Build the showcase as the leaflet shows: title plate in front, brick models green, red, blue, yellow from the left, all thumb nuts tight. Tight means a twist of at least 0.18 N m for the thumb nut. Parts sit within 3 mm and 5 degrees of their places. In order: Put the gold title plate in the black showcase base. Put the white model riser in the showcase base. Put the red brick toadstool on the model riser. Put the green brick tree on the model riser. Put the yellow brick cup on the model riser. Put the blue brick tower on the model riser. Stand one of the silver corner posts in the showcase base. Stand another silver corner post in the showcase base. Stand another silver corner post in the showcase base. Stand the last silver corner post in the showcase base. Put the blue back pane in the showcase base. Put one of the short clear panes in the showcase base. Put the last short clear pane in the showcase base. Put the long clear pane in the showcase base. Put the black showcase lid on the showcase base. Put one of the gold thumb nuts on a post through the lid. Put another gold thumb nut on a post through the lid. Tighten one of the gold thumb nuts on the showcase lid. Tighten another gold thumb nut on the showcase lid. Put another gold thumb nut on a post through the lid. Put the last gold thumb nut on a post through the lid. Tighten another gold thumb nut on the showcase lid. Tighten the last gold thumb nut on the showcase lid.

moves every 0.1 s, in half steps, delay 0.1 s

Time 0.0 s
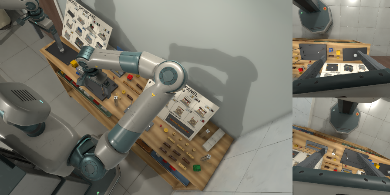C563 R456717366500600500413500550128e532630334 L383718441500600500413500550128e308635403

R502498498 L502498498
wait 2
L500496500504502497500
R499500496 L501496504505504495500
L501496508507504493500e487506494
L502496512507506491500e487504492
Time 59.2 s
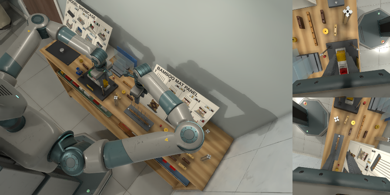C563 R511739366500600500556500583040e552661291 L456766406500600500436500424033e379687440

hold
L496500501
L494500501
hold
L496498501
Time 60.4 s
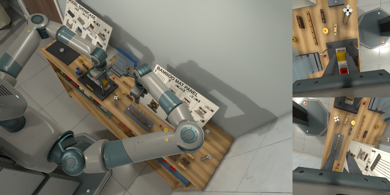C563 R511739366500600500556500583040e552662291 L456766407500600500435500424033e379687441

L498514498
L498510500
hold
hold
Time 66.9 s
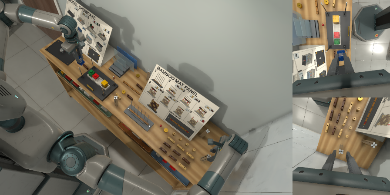C563 R609753292500600500545500589040e547692233 L423739427499600500445500417017e337673443

L609564435500514498500e632530498
L603570438500514498500
L583578452500512498500
L559584466502510498500
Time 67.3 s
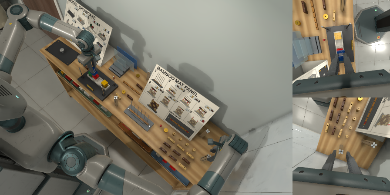C563 R609753292500600500545500589040e547692233 L442751417498600500438499422017e359677444

L529576481
L511560490
L502534498
hold
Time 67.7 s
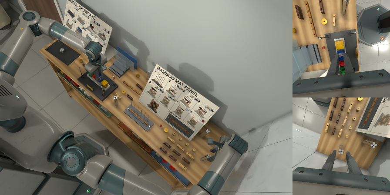C563 R609753292500600500545500589040e547692233 L448763414499600501435500424017e369685443

hold
hold
hold
R498522498500496500500 L498506498
R498546498500494500500 L498512498
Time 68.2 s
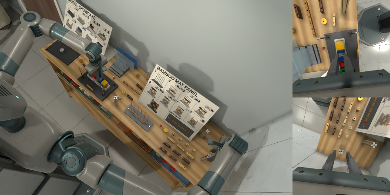C563 R609753292500600500545500589040e547692233 L448764414499600501435500424017e369687443

R497564496 L498514498
R498562498 L498512498
R496550499 L498512498
R496534501 L498514498
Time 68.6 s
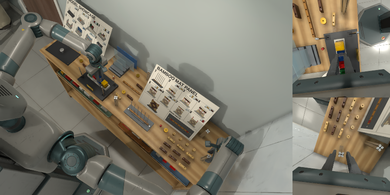C563 R609762291499600500542501591040e547693232 L448767413499600501435500424017e370688443

R498518500502500498500
hold
R498500498
hold
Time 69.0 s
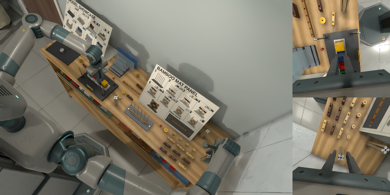C563 R609767292500600500542500591040e547694232 L448769413499600501435500424017e370689443

hold
R498496500500500500476
hold
hold
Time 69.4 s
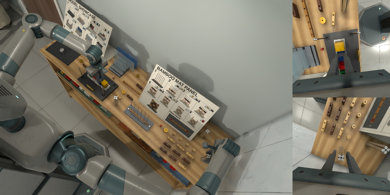C563 R609767291500600500542500591034e547694232 L448769413499600501435500424017e370689443

hold
hold
R496496499500500500495
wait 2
R498458500 L498500500500500500515
R498418500 L498500500500500500511
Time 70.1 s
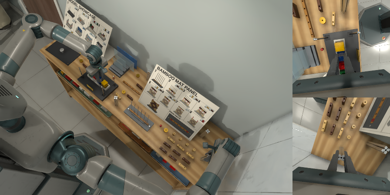C563 R608767291500600500542500591019e547694232 L448769413499600501435500424023e370689443

R498376500
R496356499 L496498499
R496346499
R490346504 L498492498
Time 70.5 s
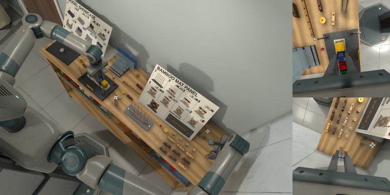C563 R609747292500600501542499591019e547692232 L448769413499600501435500424028e370690443

R465360520 L498464500
R436382539498504500500 L494428501500504500500
R403422561498506500500 L472400505500518498500e472438501
R383456574500506500500 L444392507500534498500
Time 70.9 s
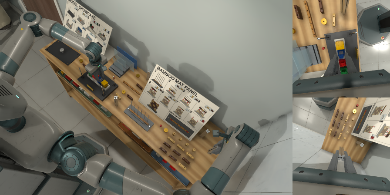C563 R602724296501600500544500590019e549688236 L448762414499600501434500425028e369687443

R370482583500506502500 L409410515500548500500
R364492586500506502500e504486513 L382440520498558500500
R364496586501506504500e506478521 L362464525498562500500
R362496586501506504500 L354478524498564500500
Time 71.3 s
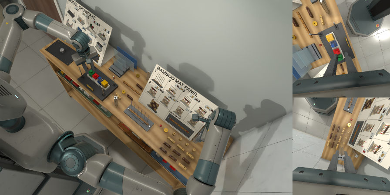C563 R581721309501600500547500588019e549686237 L432747416500600501415501447028e355677444

R362496586503506504500 L352486525498564502500
R364496586500506502500 L356492524500562502500
R366498585500506502500 L374510521500558502500e371522479
R364498586500506502500 L395530518498550502500e393530479
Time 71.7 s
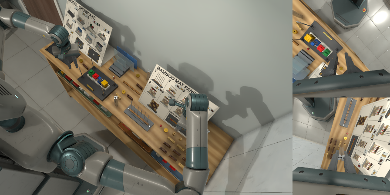C563 R558720324501600500550500587019e551681243 L408745421501600500402501482028e328679443

R364498586503506504500 L433544511498532502500e433526485
R364498586503506504500e511446591 L464546504e468526493
R364500586501506504500e507442604 L486532500
R364498586500506502500
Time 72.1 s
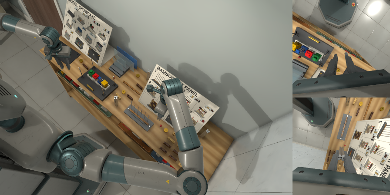C563 R536720339501600500553499585019e553674256 L397752422500600500400500500028e314684440

R364498586500508502500
R362498586e490440632
R362498586502506502500e480440637
R362498584502506502500e471442641
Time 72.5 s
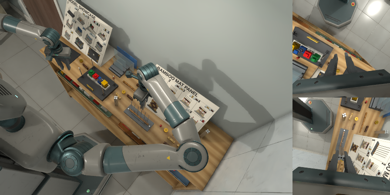C563 R513720354501600500556500583019e553663277 L396753423500600500400500500028e313685440

R364498584500508502500e461446644
R364498584501508504500e451450646
R364498586e441454646
R364498586502506502500e431458645
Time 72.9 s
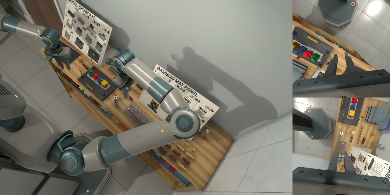C563 R490719368501600500560500580019e547653302 L396753423500600500400500500028e314685440

R364498586502506502500e422464641
R366502583500506502500e415472636
R375512578500506502500e415484624
R392522567500506502500e423496608
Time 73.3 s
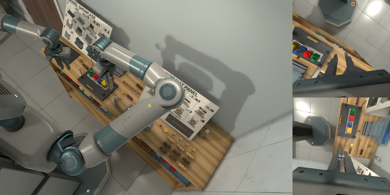C563 R467719383501600500563500578019e533645326 L396753423500600500400500500028e314685440

R424536545e448508578
R457542523
R483532507502502502500 L501498496500502500500
hold
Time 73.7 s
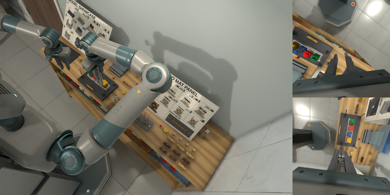C563 R455725391501600499564500577019e523645341 L396753423500600500400500500028e314684440

R498504498
hold
hold
hold
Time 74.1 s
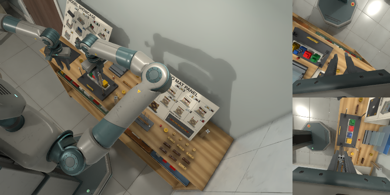C563 R454727391500600500565500576019e523646342 L396753423500600500400500501028e313685440

R502498498 L502498498
R504498497 L504498497
R506498497 L505498495
R505500495
hold
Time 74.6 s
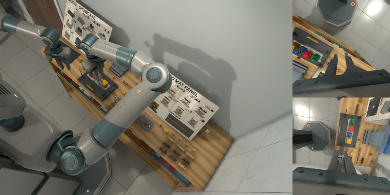C563 R455727391500600500565500576019e523646342 L397753422500600500400500501028e314685440

hold
hold
R500500498
R499512496
R499524496
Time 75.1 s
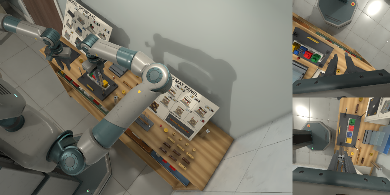C563 R455727391500600500565500576019e523646342 L397753422500600500400500501028e314685440

R499526496
R499524496
R499538496
R501558496
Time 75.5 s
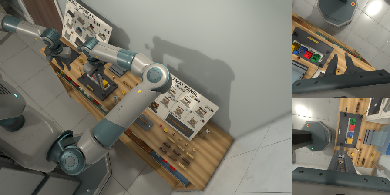C563 R455732391500600500565500576019e523648343 L397753422500600500400500501028e314685440

R502574498
R502582498
R500582498e502546522
R500582498e503544520
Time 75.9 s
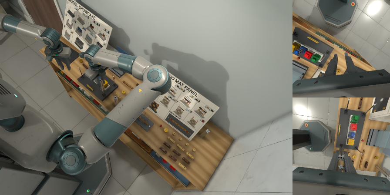C563 R455745391500600500565500576019e524655346 L397753422500600500400500501028e314685440

R500576498
R500570498
R502556498 L502498498
R502542498
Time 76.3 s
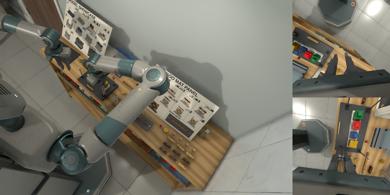C563 R455759391500600500565500576019e524663350 L397753422500600500400500501028e314685440

R500522498
hold
hold
hold
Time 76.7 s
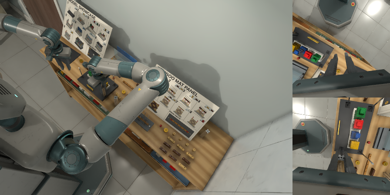C563 R455763391500600500565500576019e524667351 L397753422500600500400500501028e314685440

R502500498500500500514
R502500498500500500511
hold
hold
hold
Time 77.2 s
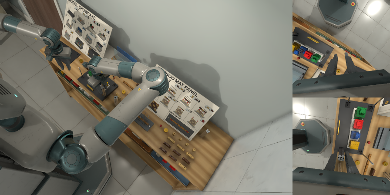C563 R455763391500600500565500576030e524667351 L397753422500600500400500501028e314685440

R499498496
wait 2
R500492498
R502462498
R506428497502500500509 L503494495500500500512
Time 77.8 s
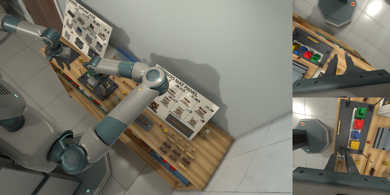C563 R455762391500600500565500576030e524667351 L397753422500600500400500501028e314685440

R524400488e519442454 L522478484500502500500
R551392475500502500500e533440432 L546464470502506500500
R587414461500506500500e557458405 L579464450502510500500
R613444451e573484388 L605474436500514500500
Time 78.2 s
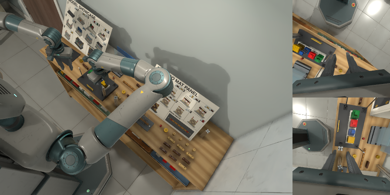C563 R460746389500600501565499576039e527658344 L401750420500600500400500503040e318683441

R630470444498506500500e579506379 L622484427500516500500
R636482443498506500500e575516376 L625490424500518500500
R634486443500506500500e568522373 L625492424500518500500
R634488441500506500500e558522373 L623492423500518500500
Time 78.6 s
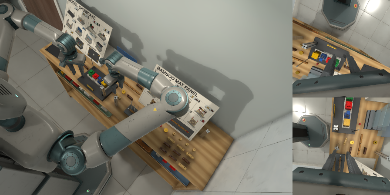C563 R483741380500600500568500573039e540656323 L422747408499600500401499513040e343679445

R634488441500506498500e550528376 L623492423500516498500
R634488443500506498500e541530380 L625494422500516498500
R634486443500506498500e533532383 L625494424500516498500
R634486443498506498500e526532390 L623494425500518498500
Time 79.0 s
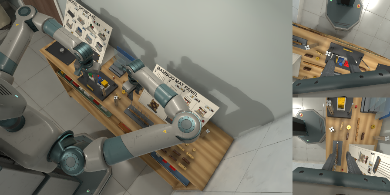C563 R506739370499600501571500571039e550661300 L444746395499600500403499522040e370677442

R634486443498508498500e519532397 L621494425500518498500
R632486443e513532407 L620498427500518498500
R633486445500506498500e508530414 L606510433500516498500
R625486447500506498500 L590524444500512498500
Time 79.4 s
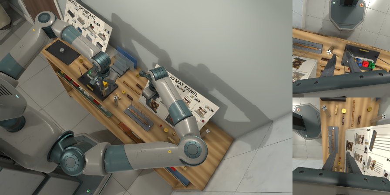C563 R530737360499600500573500568039e554667281 L466746382499600500406499533040e395676433

R587490463 L557536464500508498500
R543494481 L530538483
R510496496 L508528497
hold
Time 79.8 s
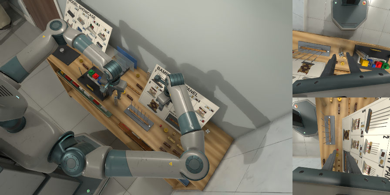C563 R545736354499600500575501567039e555671270 L476752376499600500407499537040e408680426

hold
hold
hold
hold
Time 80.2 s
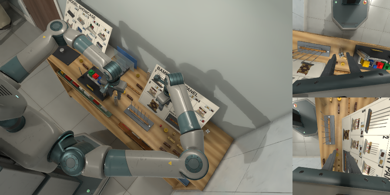C563 R545736355500600500575500566039e555671270 L476753376499600500407500537040e408681426

hold
R492496501 L494498501
R492496501 L492498501
hold
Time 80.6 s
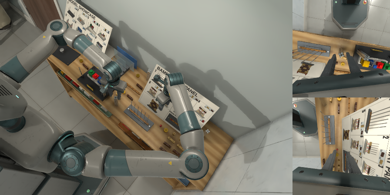C563 R544736355500600500575500566039e555671270 L476753376499600500407500537040e408681426

hold
hold
L500506500500486500500
L500512500500472500500
L502520502502464500500
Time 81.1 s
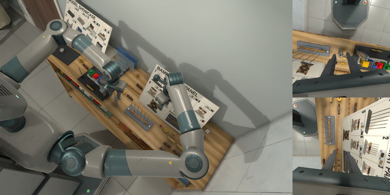C563 R544735355500600500575500566039e555670270 L476753376499600500406500535040e407681426

L500528502502464498500
L500544500500476498500
L498558500
L498558500500496500500
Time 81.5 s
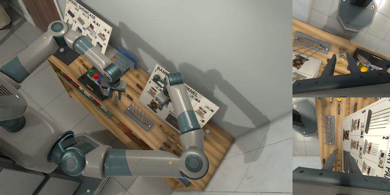C563 R544735355500600500575500566039e555670270 L476758377500600500401500516040e408684426

L498544500
L498526498
hold
hold
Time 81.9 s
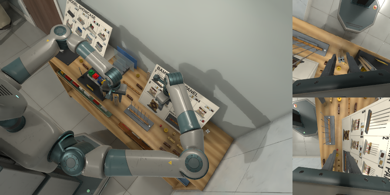C563 R544735355500600500575500566039e555670270 L476767377500600500401500514040e408689426

hold
L498498498500500500475
hold
hold
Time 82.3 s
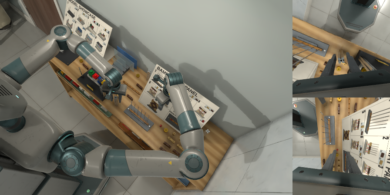C563 R544735355500600500575500566039e555670270 L476767377500600500401500514038e408690426

hold
hold
L496498501500500498495
hold
L498498500500500500500
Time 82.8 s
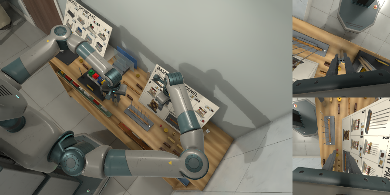C563 R544735355500600500575500566039e555670270 L476767377500600500401500514020e408690426

hold
hold
R532494486500502500500 L498462498
R568490470500504500500 L498426500
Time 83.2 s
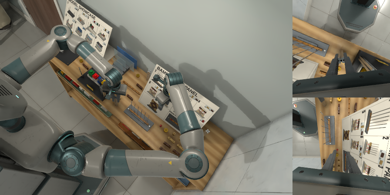C563 R544735355500600500575500566039e555670270 L476767377500600500401500514020e408690426

R606488454500506500500 L498386500
R625486445500506498500e499518458 L496368499
R634486443500506498500e498514464 L492358503500504500500
R638486442500506498500e498510474 L482362511500508500500
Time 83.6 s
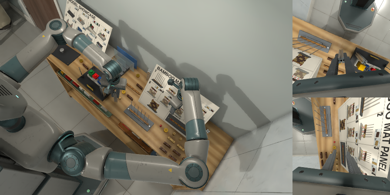C563 R563734347499600500577500564039e555674264 L476748377500600500401500514020e407680426

R638486442500506498500e497504484 L453386534500516500500
R638486440500506498500 L424414555500522500500
R638486440499506496500 L399448576500526500500
R636492443499506496500 L388470584498528502500e384498556
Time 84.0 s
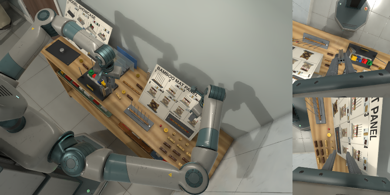C563 R587732338499600501579501561039e554675260 L468730383501600500403501524020e399668429

R629518446499506496500 L383486587498528502500e379508553
R614550453497506496500 L383492587500530502500e374512547
R578582467 L383494587500530502500e369518542
R540598483499502496500 L383494589500530502500
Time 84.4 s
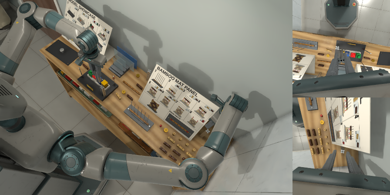C563 R609737329499600500581501558039e555676263 L449727398501600500409501541020e377669438

R511590494 L381494589500528502500
R500568498 L383494587500528502500
R498538498 L392496579500526502500
L406498570500524502500e395522505
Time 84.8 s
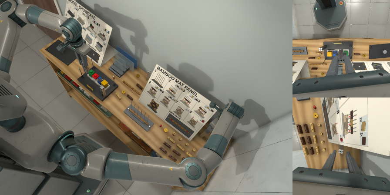C563 R612751328500600500582500558039e556681263 L429726413500600500417501556020e353673444

R498502500 L430506552500518502500e421516501
L451512535500512500500
L473510519
hold
